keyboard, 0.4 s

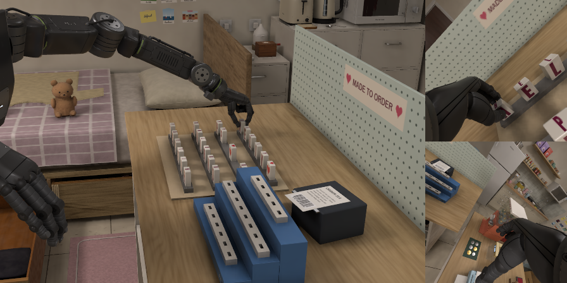R -217 324 532, 0 100 0, 99 0 -10, 81, tips 13 -10 103, 18 89 104, 3 90 105, -11 90 102, -24 88 86. L 93 576 1542, 19 98 4, -97 19 -17, 10, tips 13 -27 105, 20 -50 105, 5 -50 105, -8 -34 54, -18 -33 49. Base. Camera 627, 0 38 92, 100 -1 0

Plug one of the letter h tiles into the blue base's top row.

L> r42 s5 x10 index 0 2 0 middle -1 2 0 ring 0 0 -1 little 0 -1 -1
